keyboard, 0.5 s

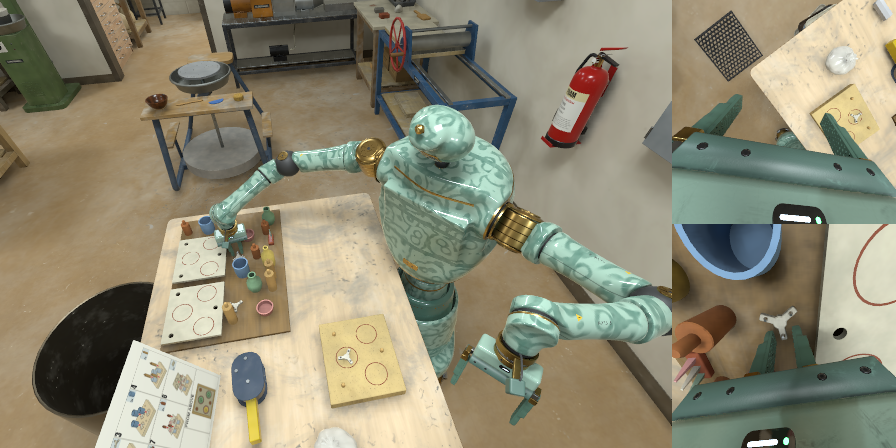R -420 1059 892, 1 100 -1, -94 1 -33, 24. L 274 743 240, -22 94 -27, -79 0 62, 110. Base. Camera 1828, -2 72 70, 100 3 0

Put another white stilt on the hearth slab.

R> f5 w1 x24
